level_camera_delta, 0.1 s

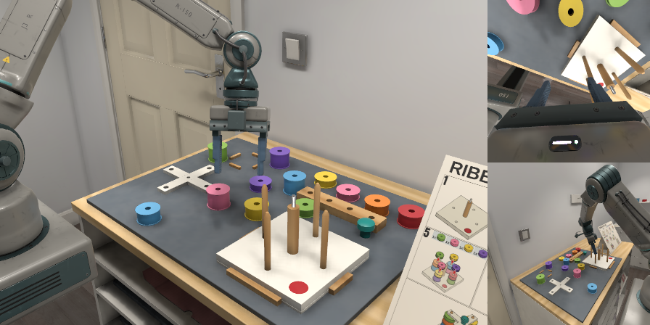R -21 421 860, -5 95 -30, 98 0 -18, 74. Base. Camera 597, -1 43 90, 100 3 0

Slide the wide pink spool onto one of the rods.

R484518546489484501500 B500500500
